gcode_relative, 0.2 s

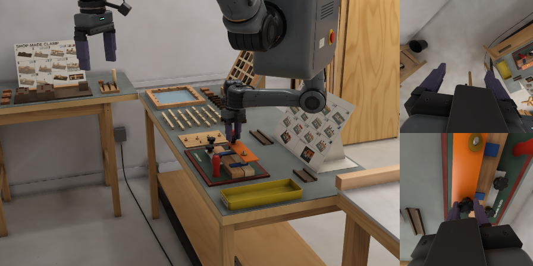R 340 -301 109, 0 0 -100, 45 89 0, 34. L 371 466 593, 0 0 -100, 0 -100 0, 94. Base. Camera -459 1457 883, 45 -82 -36, -88 -47 -2

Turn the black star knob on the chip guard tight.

T1 G91 G1 X0.0 Y0.0 Z0.0 A0.0 B0.0 C-12.2 S46.6
